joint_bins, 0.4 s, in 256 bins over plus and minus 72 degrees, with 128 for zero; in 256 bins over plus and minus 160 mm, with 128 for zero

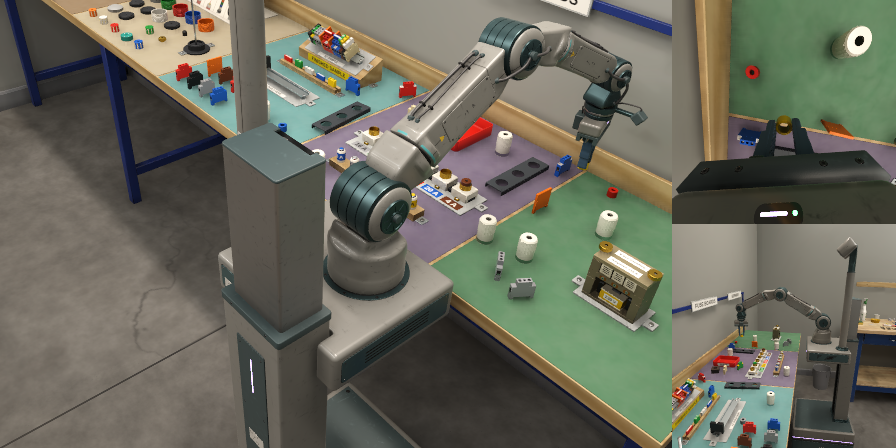R joints 0 54 -9 64 8 62 66, 717 -48 105, 1 0 -100, -96 -28 -1, 22. Torso joints 530. Base. Camera -633 -678 968, 53 58 -62, 76 -65 3

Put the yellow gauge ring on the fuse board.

114 112 134 157 122 114 134 0 128 128 128 128
